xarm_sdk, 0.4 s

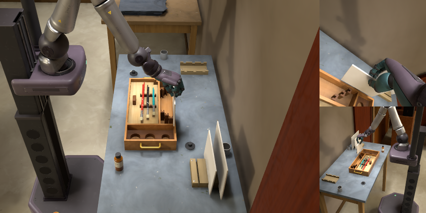R 545 -90 209, 17 -4 -98, 98 -3 17, 1, tips 15 39 124, 23 55 125, 6 55 124, -10 43 55, -22 42 51. Base. Camera 446 -1165 1108, 3 74 -67, 100 -2 2
arm.set_servo_cartesian([544.6, -89.9, 208.8, 170.0, 2.1, 88.1])
arm.set_gripper_position(6)
arm.move_thumb(14.7, 39.2, 123.8)
arm.move_index(23.5, 54.7, 124.9)
arm.move_middle(6.3, 55.0, 124.3)
arm.move_ring(-10.1, 43.3, 55.4)
arm.move_little(-22.1, 41.8, 50.7)
base.move(0.0, 0.0, 0.0)

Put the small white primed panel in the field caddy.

arm.set_servo_cartesian([508.8, 19.7, 199.7, 172.9, 3.1, 87.4])
arm.set_gripper_position(0)
arm.move_thumb(15.8, 50.2, 119.8)
arm.move_index(22.3, 50.0, 123.5)
arm.move_middle(5.6, 50.1, 122.9)
arm.move_ring(-10.2, 43.6, 55.2)
arm.move_little(-21.8, 41.7, 50.6)
base.move(-0.1, 0.1, 0.0)
